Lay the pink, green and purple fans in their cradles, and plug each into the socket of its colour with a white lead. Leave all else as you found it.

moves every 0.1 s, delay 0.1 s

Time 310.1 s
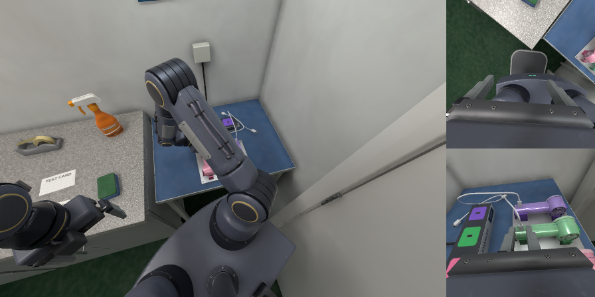C558 R491664361581554523526502403022e470562331 L428610259500600500569500572110e430535182 E455558

R494461519507506514500
R504472533510509521500
R510488544512511525500
R511504547512513526500e538491513
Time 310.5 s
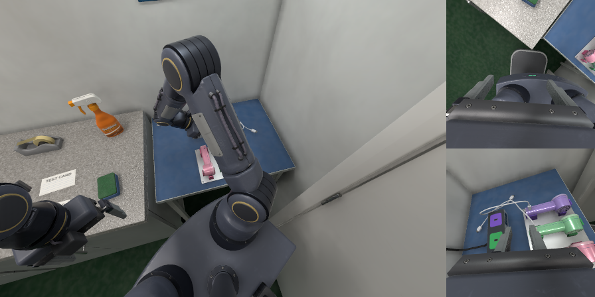C558 R489650371569569522514518403036e484549327 L428610259500600500569500572110e430535183 E455558

R510512547511514527500
R509514545509515528500
R509514544508516528500
R509514544506516527500
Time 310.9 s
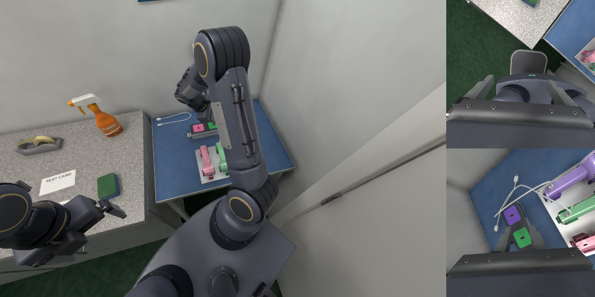C558 R493655390543588521483531406036e498547333 L428610259500600500569500572110e429535183 E455558

R510515546505517528500
R510516547503517527500
R510515545502516524500
R509515544501514521500
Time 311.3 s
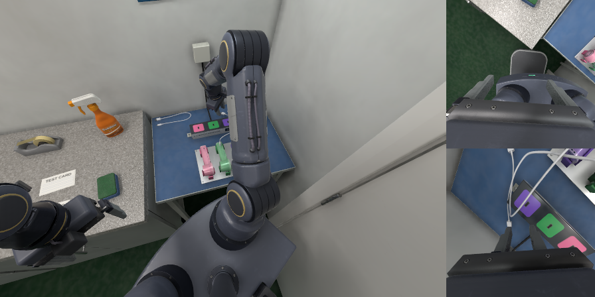C558 R496661410513597520450524417036e510552341 L428610259500600500569500572110e429535182 E455558

R506512534500509515500
R504509523500506510500
R501504512500503505500
hold
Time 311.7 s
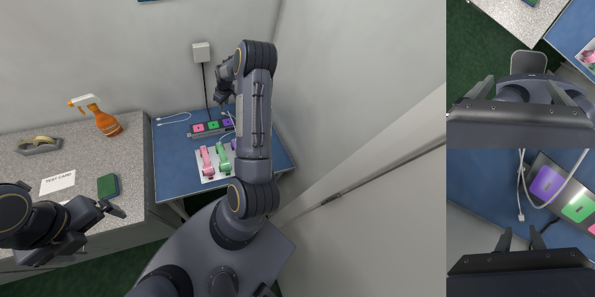C558 R499666423496598519436512424036e518561350 L427610259500600500569500572110e429535182 E455558

hold
R500499498
hold
hold
R500499498
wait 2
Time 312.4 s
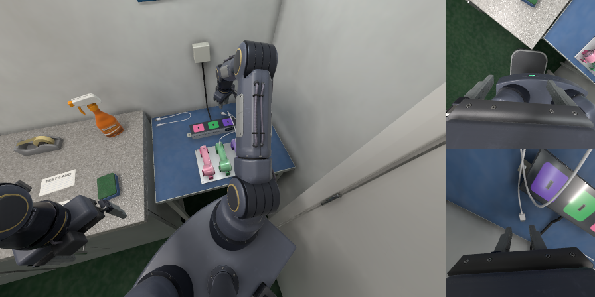C558 R499666423496598519436512424036e519562351 L428610259500600500569500572110e429535182 E455558

hold
R500506499500499506495
R501513499501499512500
R503517499502499516500
R501515500502498517500e539516506
